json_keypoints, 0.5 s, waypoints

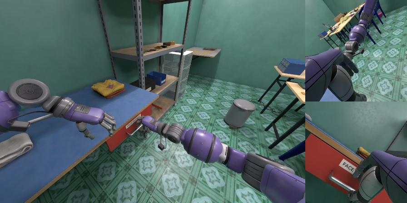R 605 -79 724, 49 37 -79, 63 47 62, 32, tips 15 24 124, 21 70 126, 4 70 126, -13 70 122. L 487 87 877, -1 -10 -99, 11 99 -10, 54, tips 15 -12 124, 22 -81 125, 4 -81 125, -13 -82 122. Base. Head -17 36. Camera 202 -26 1201, 78 -24 -58, -30 -95 0
{"right": {"points": [545.9, -123.8, 818.1, 588.5, -91.1, 707.8, 621.0, -66.9, 739.6], "thumb": [14.6, 23.5, 124.4], "index": [21.0, 70.1, 125.6], "middle": [3.7, 70.0, 125.6], "ring": [-12.9, 70.4, 121.7]}, "left": {"points": [489.0, 99.9, 996.7, 491.4, 123.9, 873.5, 483.5, 51.0, 881.2], "thumb": [14.5, -12.4, 124.1], "index": [21.5, -80.9, 125.3], "middle": [4.1, -81.4, 125.3], "ring": [-12.7, -81.9, 121.7]}, "base": [0.0, 0.0, 0.000], "head": [-0.301, 0.621]}

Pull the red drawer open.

{"right": {"points": [567.5, -106.8, 783.0, 610.3, -74.3, 672.6, 642.8, -50.0, 704.4], "thumb": [14.7, 22.9, 124.4], "index": [21.0, 70.4, 125.5], "middle": [3.7, 70.7, 125.6], "ring": [-12.9, 71.0, 121.7]}, "left": {"points": [489.0, 99.9, 996.7, 491.4, 123.9, 873.5, 483.5, 50.9, 881.2], "thumb": [14.6, -12.2, 124.1], "index": [21.4, -80.6, 125.3], "middle": [4.1, -80.7, 125.3], "ring": [-12.6, -82.1, 121.7]}, "base": [0.2, 0.2, 0.000]}
